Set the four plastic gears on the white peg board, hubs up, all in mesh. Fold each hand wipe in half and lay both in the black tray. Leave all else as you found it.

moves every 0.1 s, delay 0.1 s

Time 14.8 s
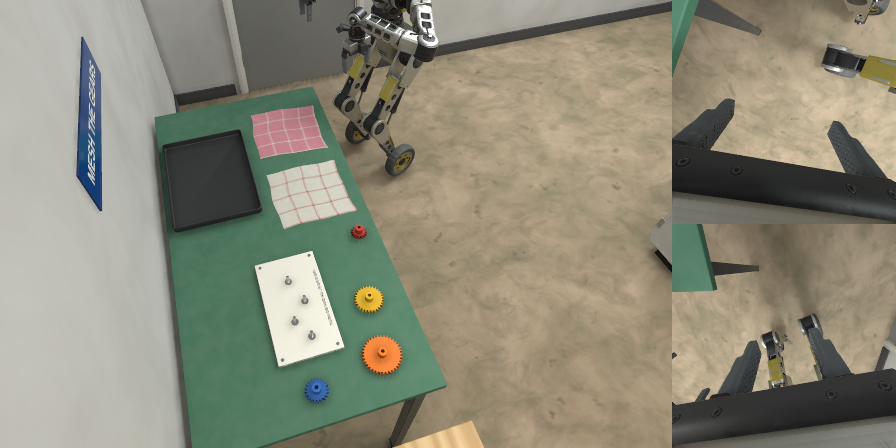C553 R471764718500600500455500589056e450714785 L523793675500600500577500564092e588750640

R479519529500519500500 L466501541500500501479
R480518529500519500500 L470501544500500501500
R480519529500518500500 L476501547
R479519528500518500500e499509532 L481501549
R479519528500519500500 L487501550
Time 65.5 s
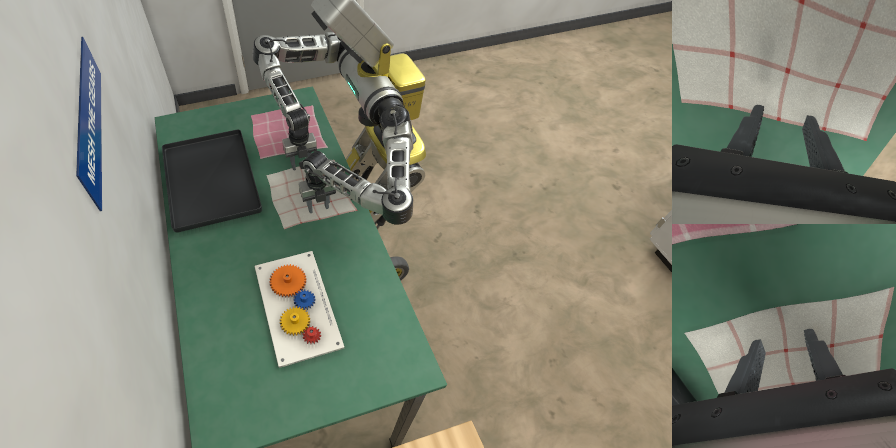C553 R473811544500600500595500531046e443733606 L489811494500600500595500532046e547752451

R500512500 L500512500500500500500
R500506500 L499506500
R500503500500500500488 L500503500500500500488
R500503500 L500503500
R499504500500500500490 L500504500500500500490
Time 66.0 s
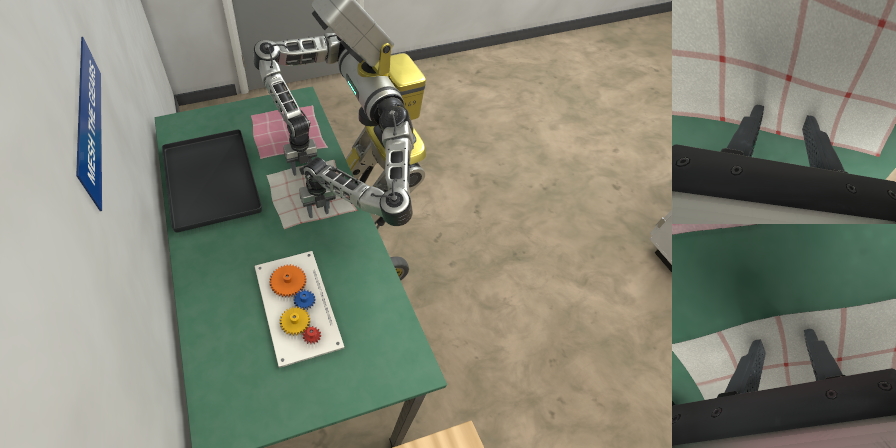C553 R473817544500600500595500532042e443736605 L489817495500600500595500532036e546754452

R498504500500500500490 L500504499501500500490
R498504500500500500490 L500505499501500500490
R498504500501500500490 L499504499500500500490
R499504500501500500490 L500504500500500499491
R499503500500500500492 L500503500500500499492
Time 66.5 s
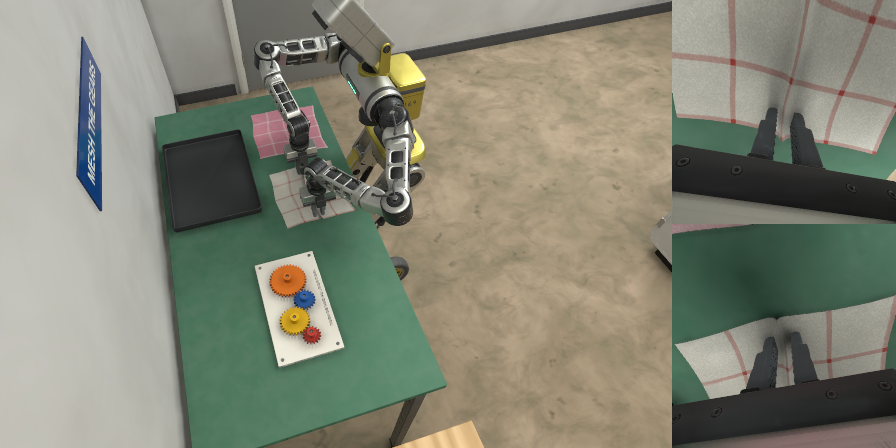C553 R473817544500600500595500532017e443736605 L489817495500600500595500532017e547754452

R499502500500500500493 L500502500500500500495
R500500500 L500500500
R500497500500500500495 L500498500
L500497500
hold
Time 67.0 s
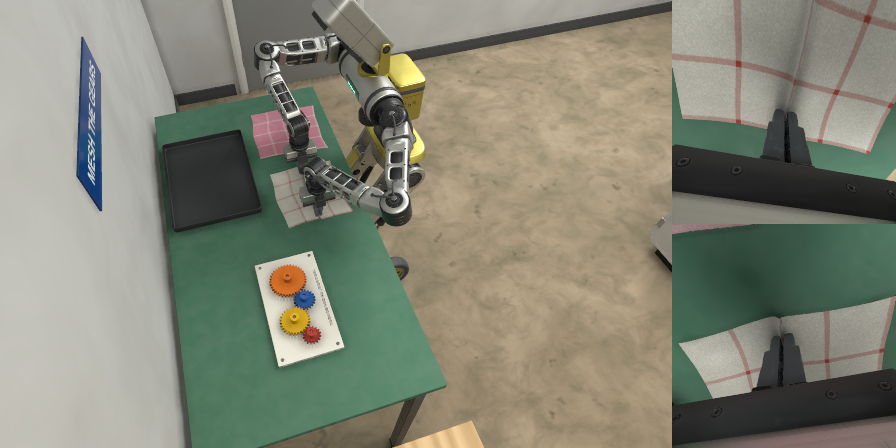C553 R473816544500600500595500532002e443736605 L489817495500600500595500531002e546754452

L500499499500500500490
L500500499
hold
R500498501 L501498500
R500488501 L501489500
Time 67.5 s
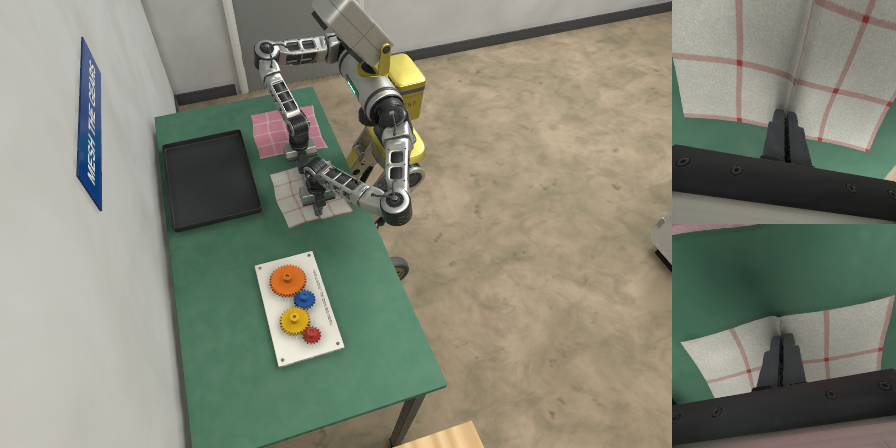C553 R472816544500600500595500532002e443736605 L489816495500600500595500531002e547754452

R500477500 L500477500
R500465500 L500465500
R500457500 L500458500
R499454500 L499454500e497484498
R497454500 L497454499
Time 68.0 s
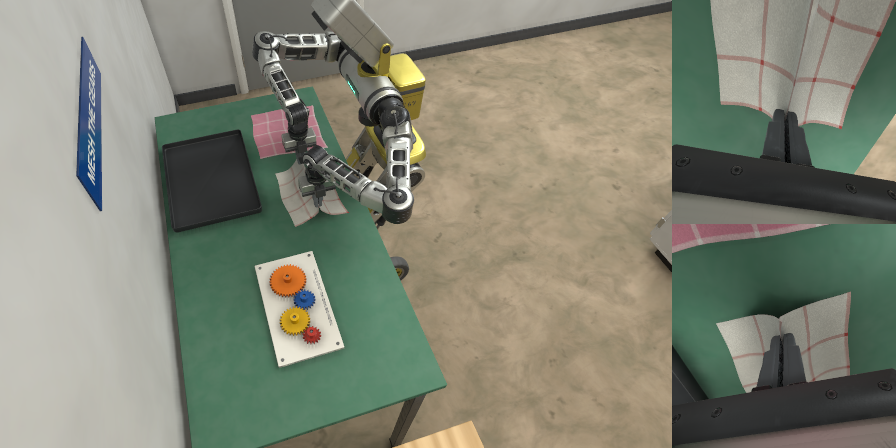C553 R472801544500600500595500532002e444728608 L489801495499600500595501532002e547750451

R492456498e505477507 L492457497
R488461496 L488461496
R488471495 L488470496
R490481496 L490481497
R494490498 L494491498
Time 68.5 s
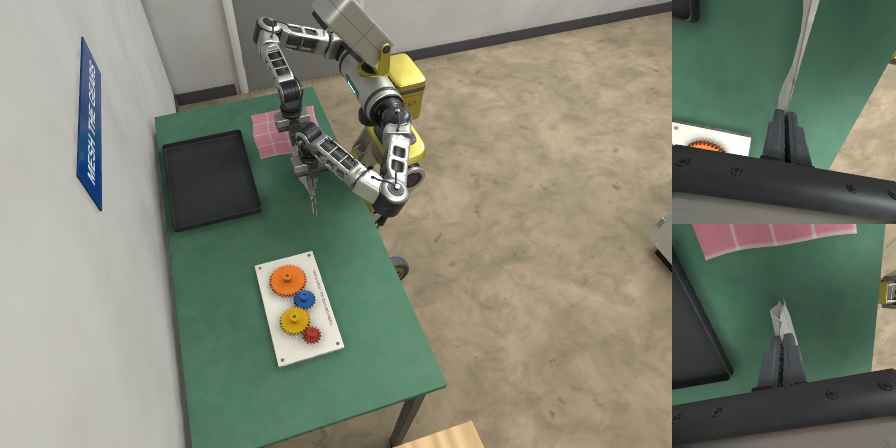C553 R468779543500600500595500532002e446718611 L485779493500600500595500531002e540743452

hold
hold
hold
hold
hold
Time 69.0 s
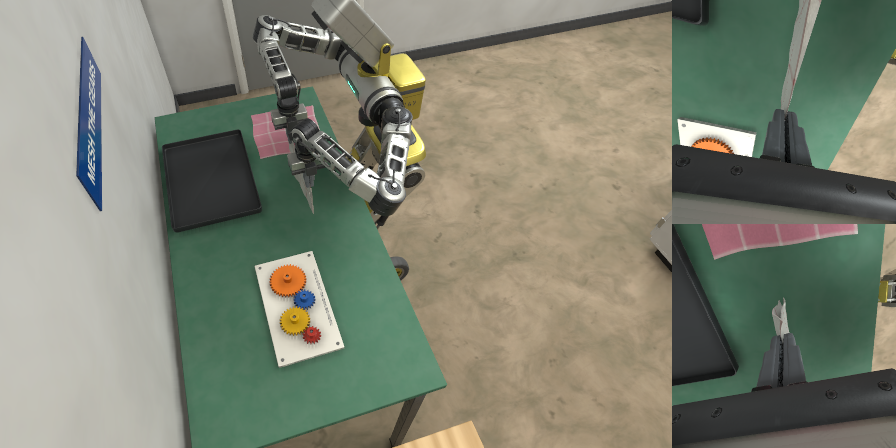C553 R467777542500600500595500532002e446717611 L483777493500600500595500531002e539743452

hold
hold
R487500501499500503500 L487500500499500503500
R474500502498500506500 L474500501498500506500
R463500503497500508500 L463500503498500508500
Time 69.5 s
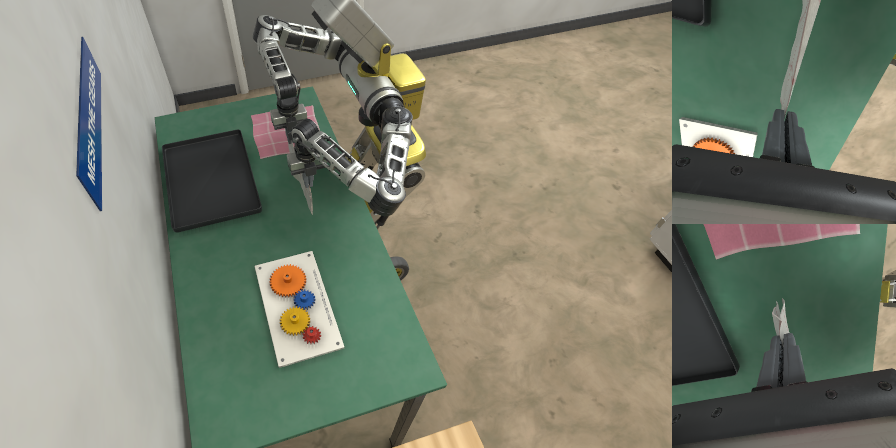C553 R465777542498600499595502532002e446717612 L481777493498600499595502532002e538743452

R456500503497500510500 L456500503497500510500
R452500503497501512500 L452500502496501511500
R451500503497501512500 L451500503496501512500e475497509
R452500503496500512500 L451500503496500512500e476499509
R452500503496500512500 L451499502496500513500e477501510
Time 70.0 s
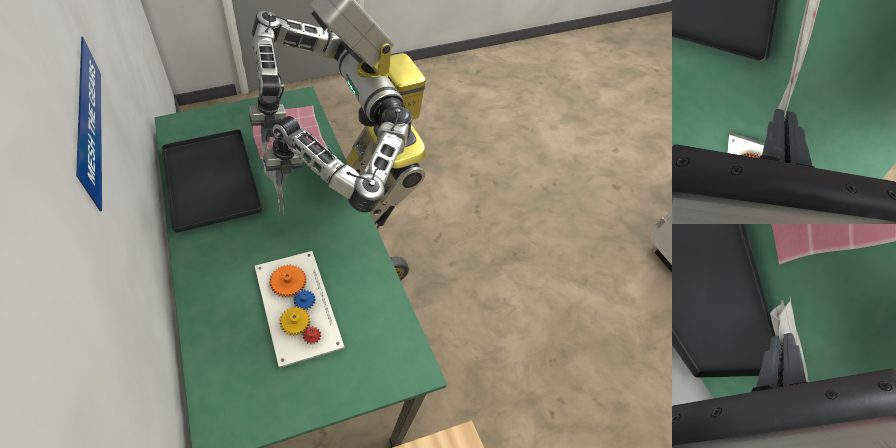C553 R441777544480598494593521530002e444717619 L457777494481598494593520530002e524743456

R452500503496500512500 L450500502496500513500
R452500503496500511500 L450499502496500512500
R452500503496500511500 L451499503496500512500
R452500504497501512500e499502505 L451500503496501512500
R452499503497501512500 L451500502496501512500
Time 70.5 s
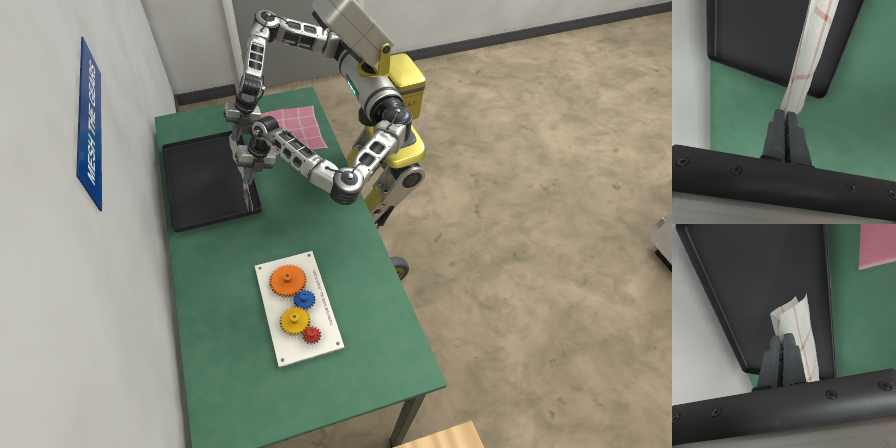C553 R414777546460591487586542528002e443720624 L430777496460591487586542528002e510744463

R452499503496500512500 L451500502496500513500
R452500503496500512500 L450499503496500513500
R451500503496500512500 L451499503496500512500
R451499503496501512500 L451499502496500512500e480501521
R452500503496501512500 L451500502496500513500e481501522
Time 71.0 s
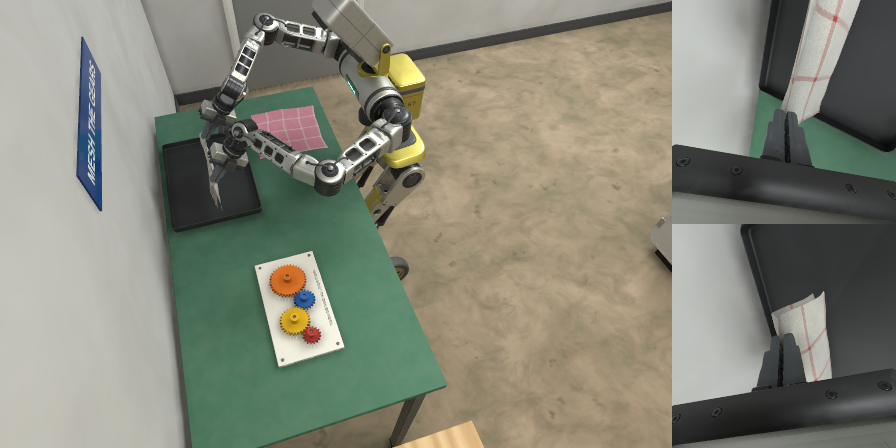C553 R388777547441579482575562524002e442723626 L404777497442579482575561524002e498746473

R452500502496500512500 L451499502496500513500
R452500503496500511500 L451499502496500512500
R452500503496500511500 L451499502496500512500
R455500502496500511500 L454500502497500512500
R465504502497500509500 L464504502497500509500
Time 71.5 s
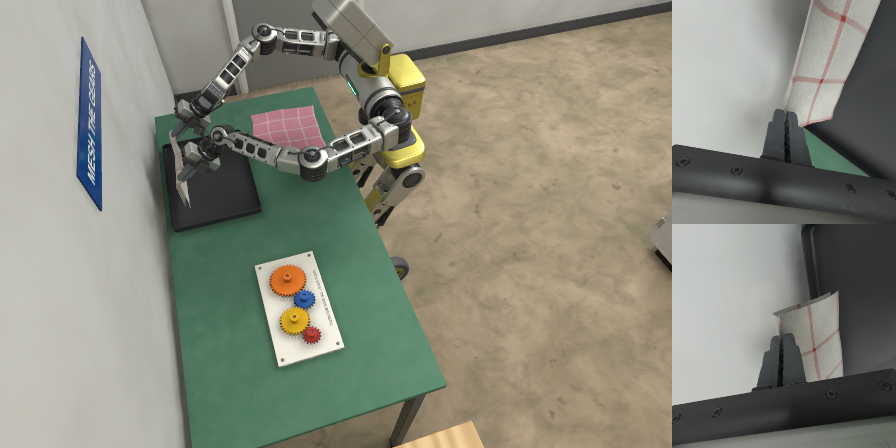C553 R361777549426563477560577519002e440731622 L377777499426563477560577519002e486748490

R477509501498500506500 L476509501498500506500
R490518500 L489517500499500503500
R500525500500500500500 L500524500500500500500
R510525503501500496500 L510525502501500496500
R518523506502501492500e499499508 L518523505502500492500
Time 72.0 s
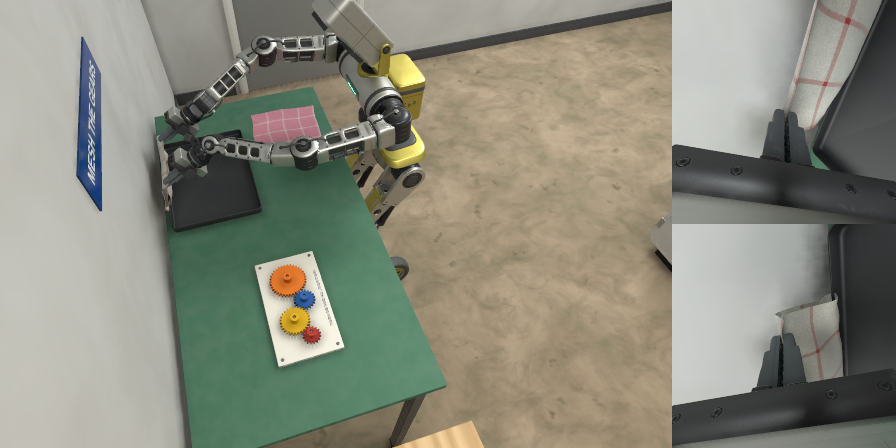C553 R350784550421556476553583517002e440739617 L366784500421556476554583516002e481752502

R523521507503501490500e499495508 L523522507503500490500
R525522508503500489500 L525523507504500489500
R525524508503500488500 L525524507504500488500
R523524507503500488500 L523522507504500488500
R521522506504500488500 L520522506503500489500
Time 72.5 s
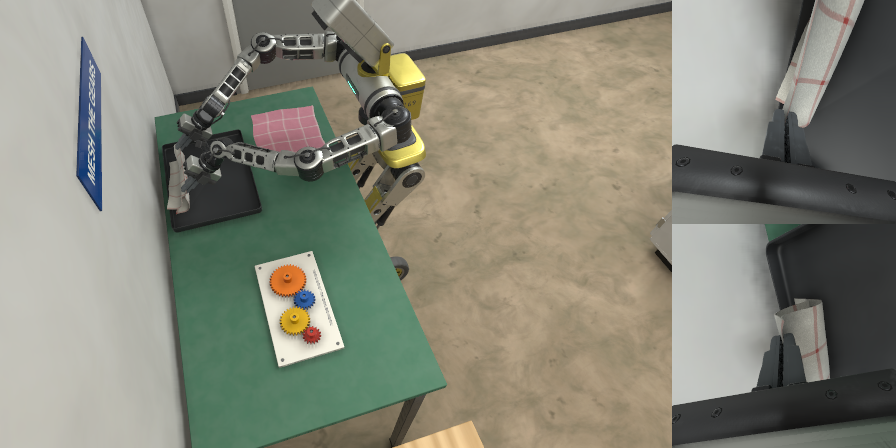C553 R362797554432571479567571521002e439739623 L378797504432571479568571521002e484756495

R519522505504500489500 L518523506503500489500
R517522505504500489500 L517523505504500488500
R516522505503500488500 L517522505504500488500
R513519505503500490500 L514518505503500490500
R510514504503500493500 L510513503502500493500
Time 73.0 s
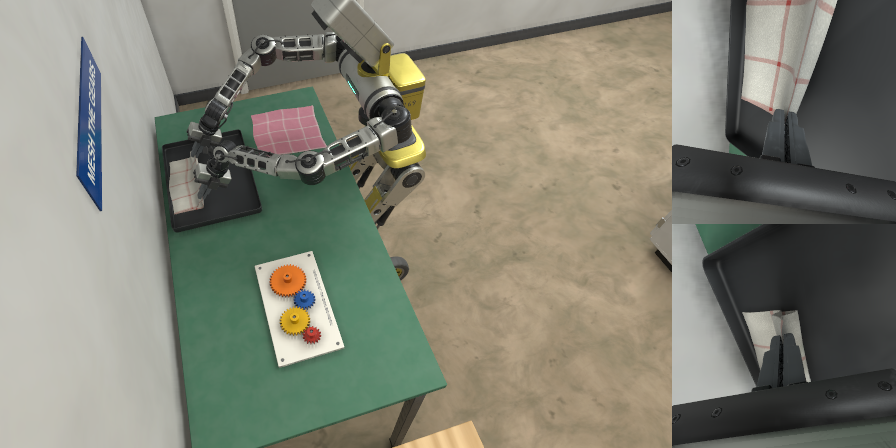C553 R373809557449585484581553525002e439742623 L388809507449585485581553525002e485759494

R506508502501500496500 L506508501501500496500
L502503500
hold
hold
R500499500500500500520 L500499500500500500520
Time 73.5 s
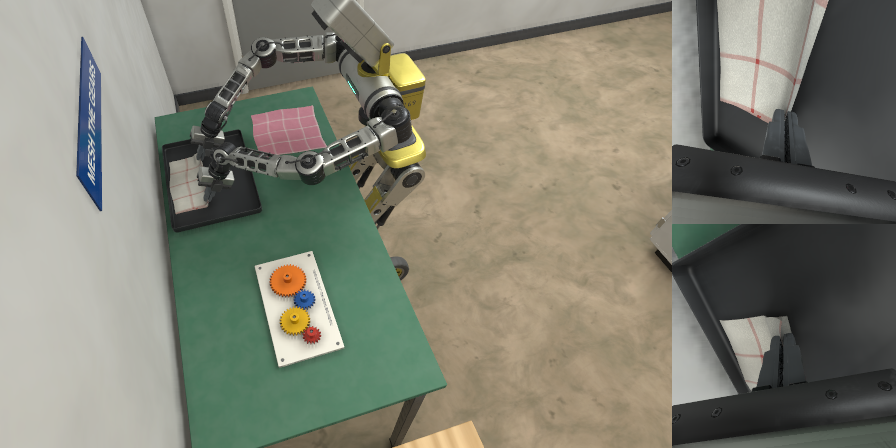C553 R376813558455588486584547526002e439744623 L391813508455588486584547526002e485760495

R501498500 L501499500e500495497
R503498501 L503498500e501496495
R504495501 L504495501
R504485502 L504486502
R504476502500500500524 L504475503500500500524
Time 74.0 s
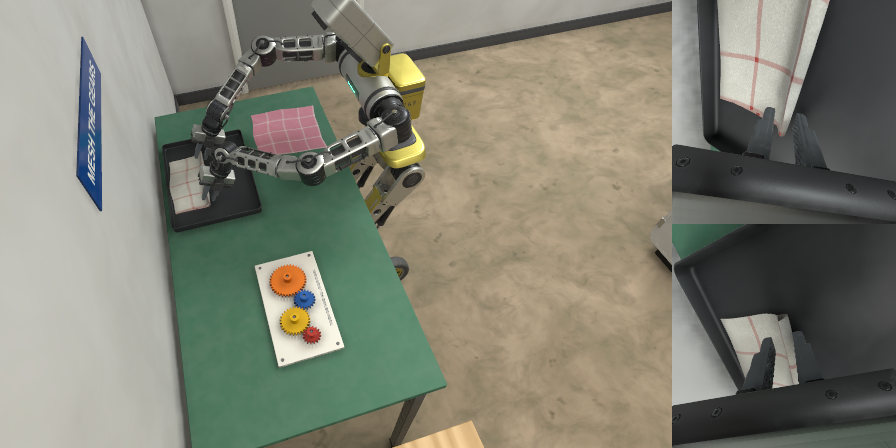C553 R377811558455588486584547526022e439743624 L392811508455588486585547526022e486759494

R509470508 L509469508
R517470516501500498500 L516470516501500498500
R526480525502501495500 L525480525501500495500
R533492531502501492500 L531491531502501492500
R536498534503501491500 L534497533502501491500e501497498
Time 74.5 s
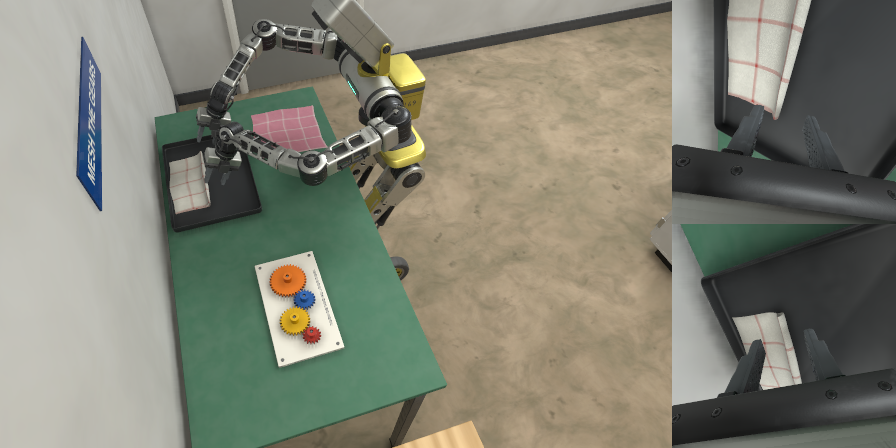C553 R386798567459590487586543526046e439734635 L401798517459590488587543526046e487754489

R536499535503501492500e508490535 L535499534502500492500e500498499
R537500535502501492500e510492535 L535500534502500493500e499500501
R537500535502501492500 L535500535502501492500
R537500536503501492500 L535499535503501492500
R536500536502500493500 L536499535503501492500
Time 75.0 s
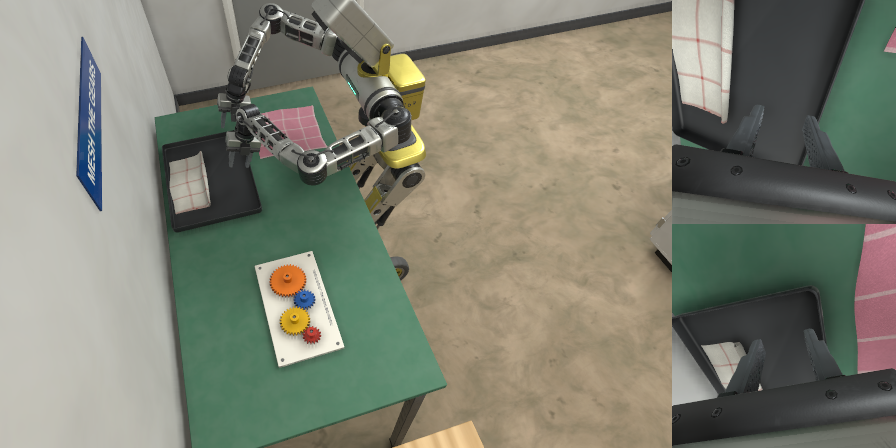C553 R406797585472596492592529526046e444730655 L420797535472596491592529526046e487753489

R536500535502500492500 L536500535502501493500
R537500535503501492500 L535500535502501493500
R537500535503501492500e520501531 L534499535502500492500
R537500535502501492500 L535499535502501492500
R537499536502501492500 L535499535502501493500e493496515
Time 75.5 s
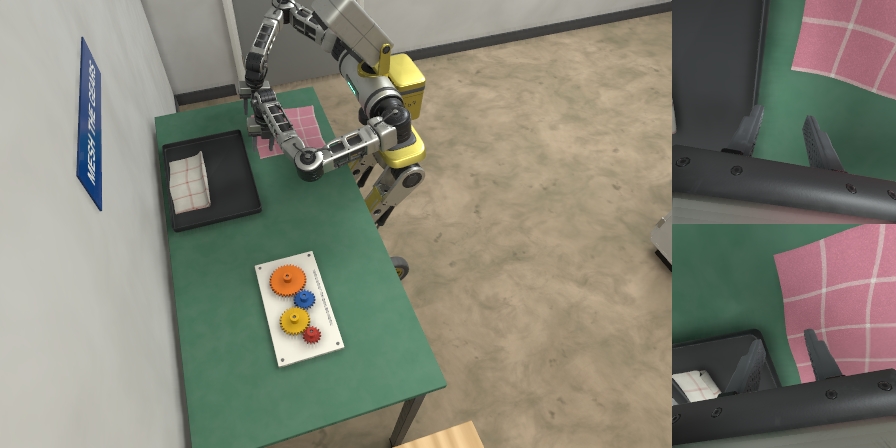C553 R426796605485599495595516526046e454730673 L440796554485599496595515526046e484755495

R537500535503501492500 L535499534502501493500e493489513
R535500534503500493500 L534499533502501493500e493487514
R533500532502500493500 L531499531502500493500e493490517
R527499526501501494500 L525499525502500494500e495496514
R519500518501501495500 L518500517e497500510
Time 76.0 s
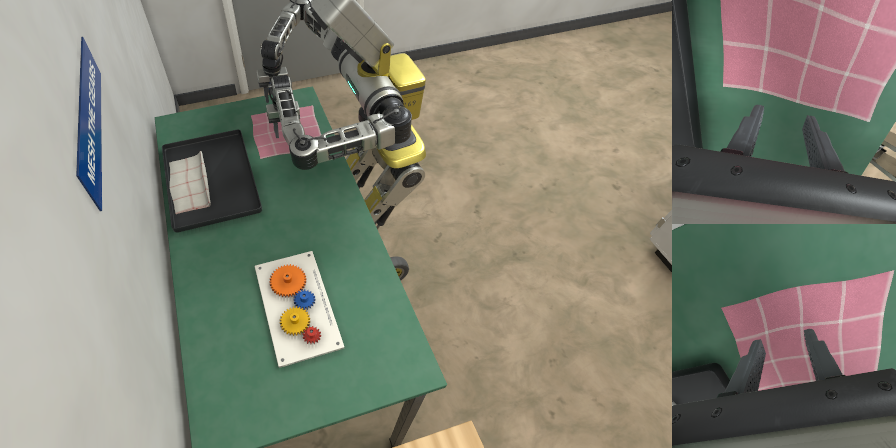C553 R445796623497600499597503525046e470736690 L458796572497600499597503525046e480751503

R510500509 L509500509501500498500
R503500503501500499500
hold
hold
R502511500 L501510500
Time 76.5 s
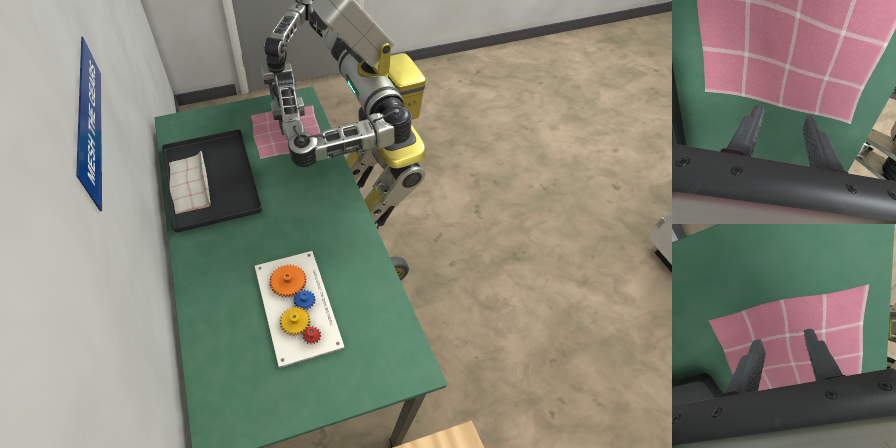C553 R448796626500600500597500525046e475739693 L461796575500600500597500525046e479751506

R503523500 L502522500500501500500
R504532500 L503533500
R504536500 L503537500
R503532500 L502532499
R501524500 L501524499
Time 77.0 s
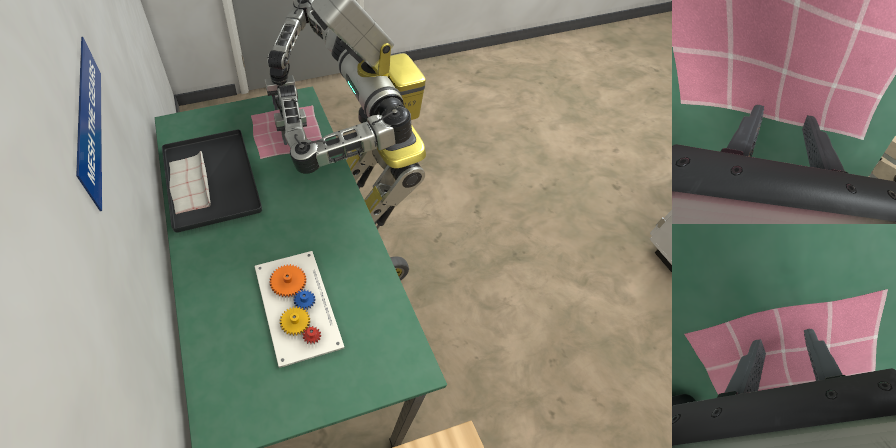C553 R450810626500600500597500525046e474741693 L463810575500600500597500524046e481758506

R500517500 L501517500
R500511501 L500511500
R500506500 L500506500
R499502500500500500488 L500503500500500500488
R499503500
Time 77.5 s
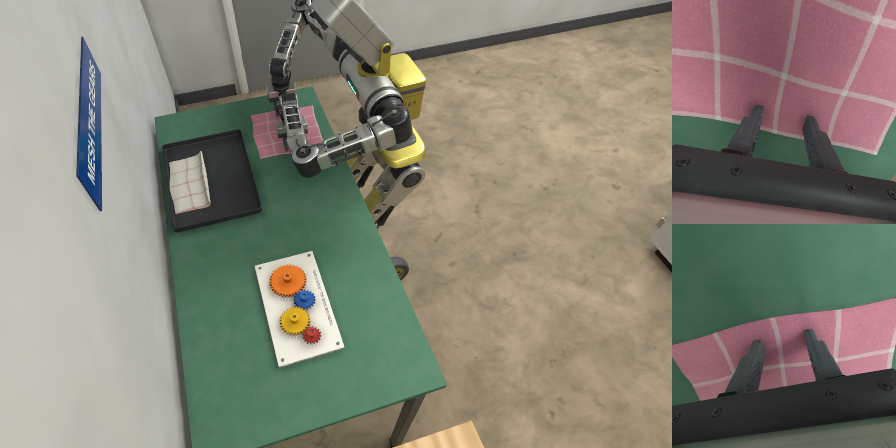C553 R450817626500600500597500525046e472742692 L463817575500600500597500524046e482762505

R499504500500500500490 L500504500500500500490
R500504500500500500490 L500504500500500500490
R500505500500500500490 L500505500500500500490
R500504500500500500490 L499504500500500499490
R499504501500500500490 L499504500500500499492
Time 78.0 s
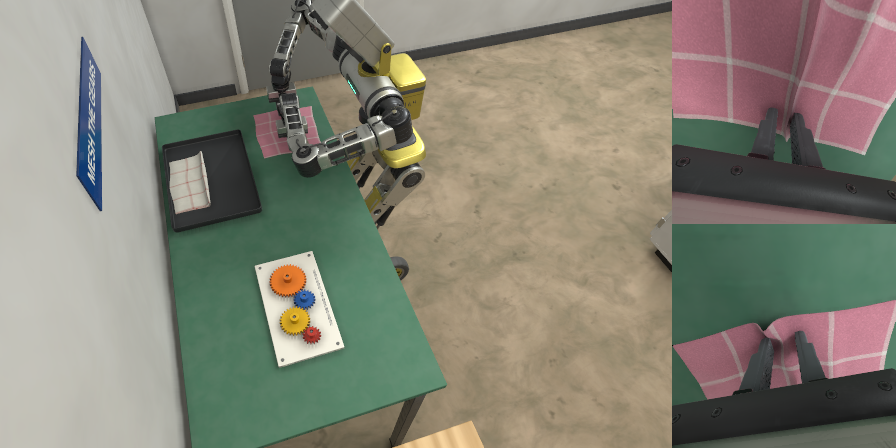C553 R450817626500600500597500525026e472742692 L463817575500600500597500524017e482762506

R499503501499500500490 L499503500500500500492
R499502501499500500491 L500502500500500500495
R499500500500500500493 L499500500
R499498500 L499498499
R499497501500500500495 L499497499
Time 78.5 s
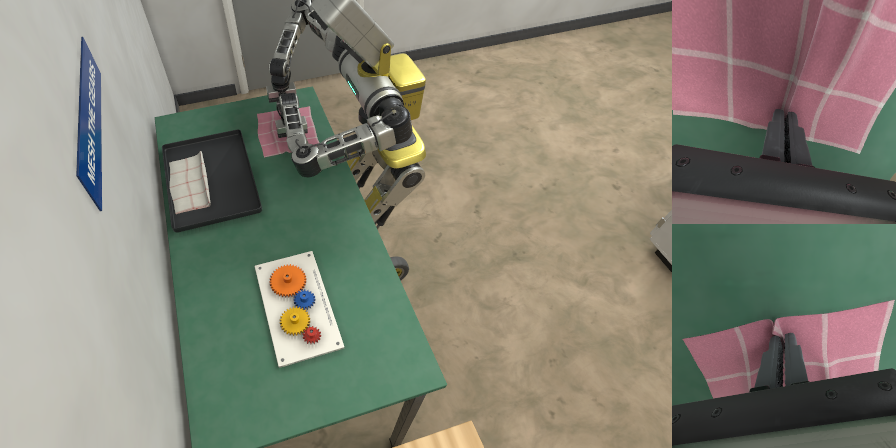C553 R450817626500600500597500525005e472742692 L463817575500600500597500524003e482763506

R500498501 L500498500
hold
hold
R500489500 L500489500
R500476500 L500476500
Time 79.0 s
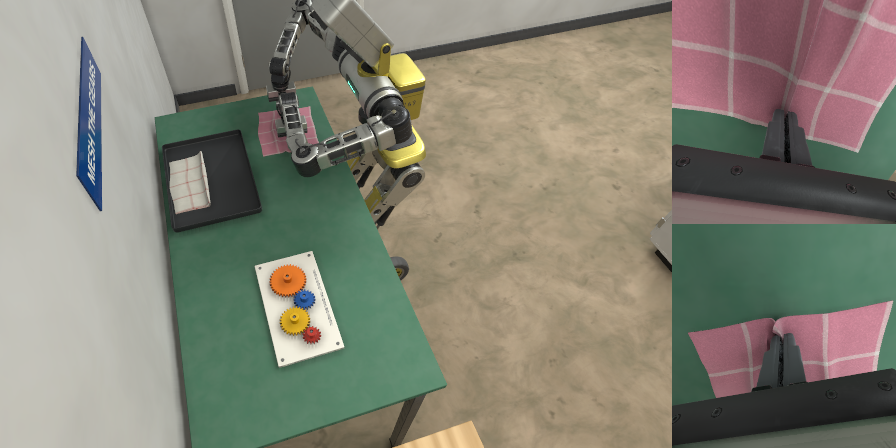C553 R450816626500600500597500525002e473742692 L463816575500600500597500524003e482762506

R500464500 L500464500
R500457500 L500457500
R499454500 L500454499e495472503
R498454500 L498454499e496465501
R492456498 L492456498
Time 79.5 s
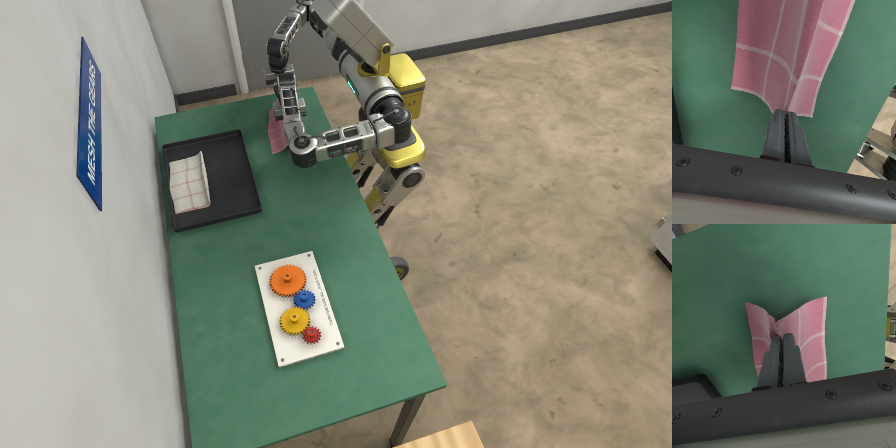C553 R450794626500600499597500525002e475740694 L463794575500600500597500524003e480752506

R487460497 L487461497e500462502
R487470496 L487471496e502465499
R489481497 L490480497e502478500
R494491498 L494490498
R498497500
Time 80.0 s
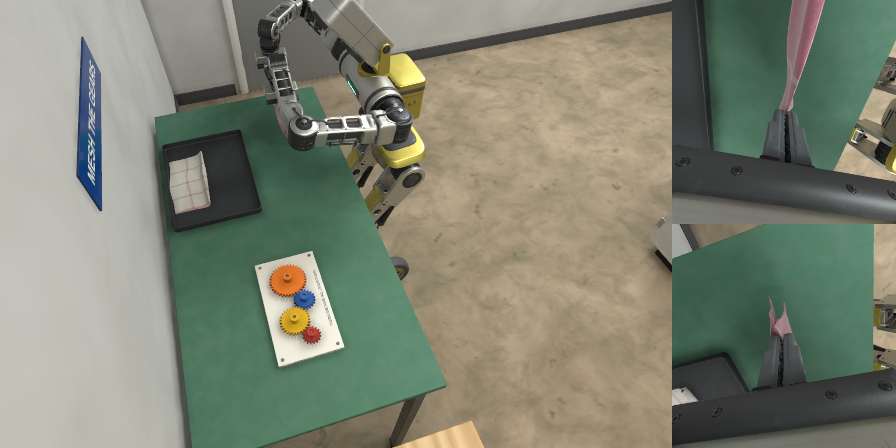C553 R444777625500600500597500525002e471734691 L457777574500600500597500524003e480735506

hold
hold
hold
hold
hold
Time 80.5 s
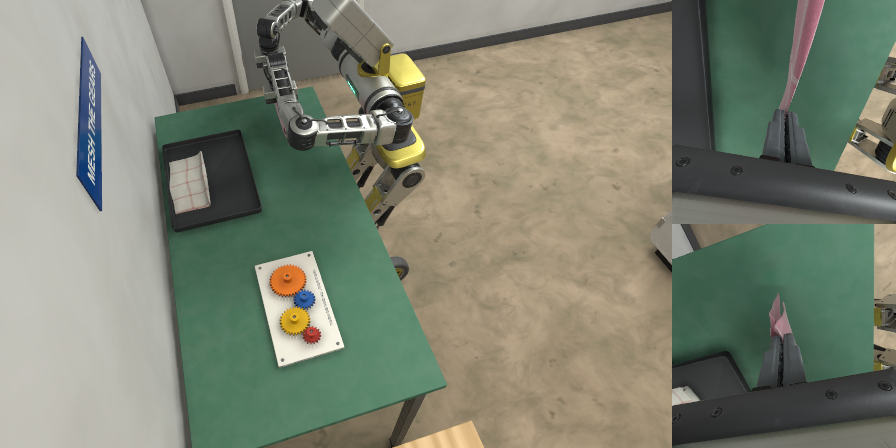C553 R444777625500600500597500525002e471734691 L457777574500600500597500524003e480734506

R495501489e491492492 L496501489
R489502477e481485483 L491502478500499500500
R484503466500499501500e474482474 L486503467500499501500
R482504460 L484504461499499501500
R481504457499498501500 L484504458499498501500
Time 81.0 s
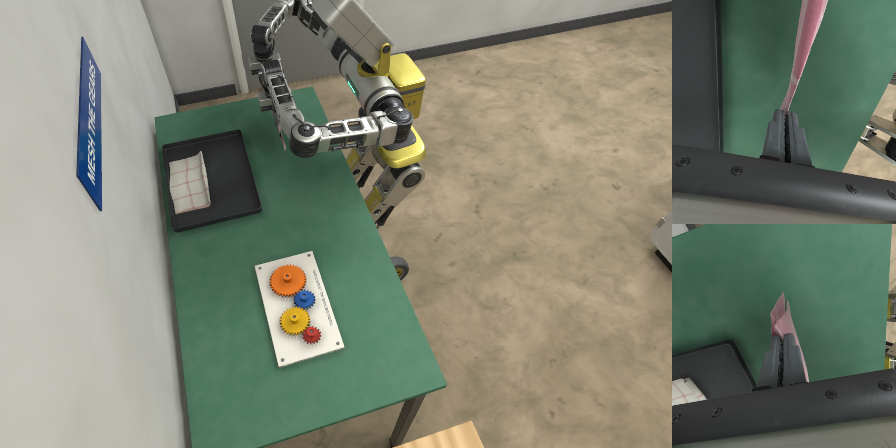C553 R439778614500600500597500526002e464729684 L452778563499600500597501525003e482735500

R480503456499498501500 L483504457
R480503456 L483504457500499501500
R480504456499498502500 L482504457499498501500
R480504456 L483503457
R479504457e484496457 L483504458499498501500
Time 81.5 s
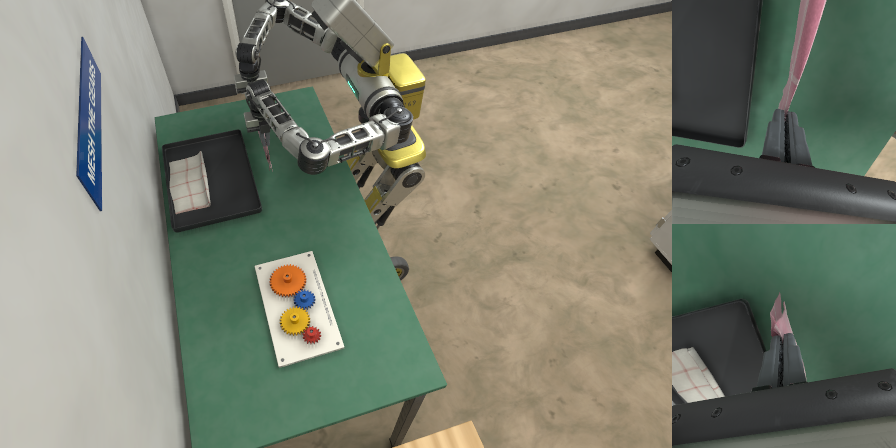C553 R428780590498600500596502529002e449723662 L443780540498600499596502528003e488738486

R479505459499498501500e488496459 L482505460
R479507464499498502500e490501463 L481507465499499502500
R477511474499499504500 L479511474499499503500
R475516483498500505500 L477516483498499504500
R474520488498500505500 L475520489498500505500
